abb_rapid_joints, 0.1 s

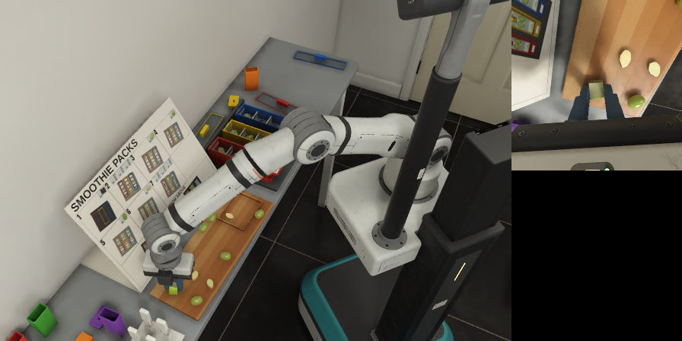R joints -93 58 60 0 62 122, 16 704 887, 0 0 -100, -48 -88 0, 21. Torso joints 505. Base. Camera -616 748 2003, 61 -25 -75, -38 -92 0
MoveAbsJ [-93.5,58.3,59.9,0.2,61.5,122.0], vmax, fine, tool0;
g_MoveTo 20.9;
Set_torso [504.5];
Set_base [0.0,0.0,0.0];

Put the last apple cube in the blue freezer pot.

MoveAbsJ [-93.5,58.3,60.0,0.2,61.4,122.0], vmax, fine, tool0;
g_MoveTo 19.4;
